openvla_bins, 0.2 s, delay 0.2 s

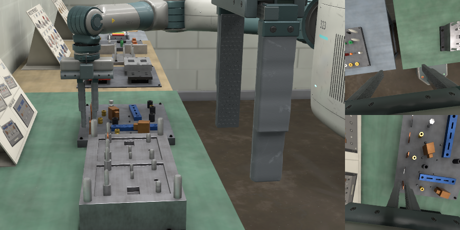R -215 18 1293, -1 96 29, 99 -2 11, 16. L 68 21 472, -1 96 29, -12 -29 95, 128. Base. Camera 435, 1 -96 -29

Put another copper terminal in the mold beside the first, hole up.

128 128 128 128 128 128 0 128 128 128 128 128 128 255 128 128 128
